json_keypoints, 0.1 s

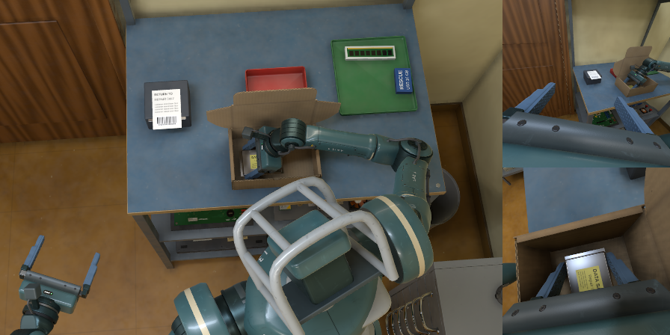R 437 -68 879, 19 48 -86, 93 -37 0, 74. L 332 408 1166, 75 -60 -27, -66 -73 -19, 110. Base. Camera -75 190 2466, 29 -15 -94, -44 -90 1
{"right": {"points": [414.9, -124.9, 982.2, 393.8, -50.5, 879.2, 480.7, -85.3, 878.8]}, "left": {"points": [241.5, 480.5, 1198.2, 289.0, 360.7, 1153.5, 374.2, 455.8, 1177.9]}, "base": [0.0, 0.0, 0.000]}

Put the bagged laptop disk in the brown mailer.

{"right": {"points": [415.0, -125.1, 982.1, 387.3, -47.9, 879.3, 487.2, -88.0, 878.7]}, "base": [0.0, 0.1, 0.000]}
